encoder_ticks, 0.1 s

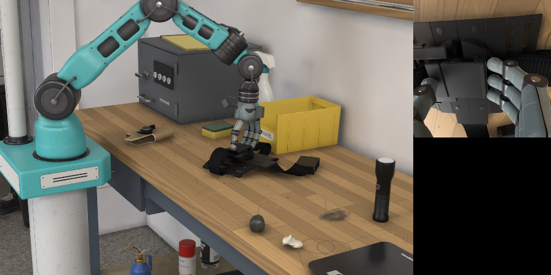R joints 28 42 89 3 50 -52, 484 -257 58, -5 -1 -100, 93 37 -5, 54, tips 0 -56 120, 19 13 123, 0 13 123, -19 10 123. Camera -537 -1848 667, 47 83 -30, 87 -49 1
2362,2529,3065,2085,2622,1457,54,0,-56,120,19,13,123,0,13,123,-19,10,123

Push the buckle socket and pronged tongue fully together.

2365,2529,3071,2077,2614,1461,39,0,-48,122,19,18,125,0,16,124,-19,9,122
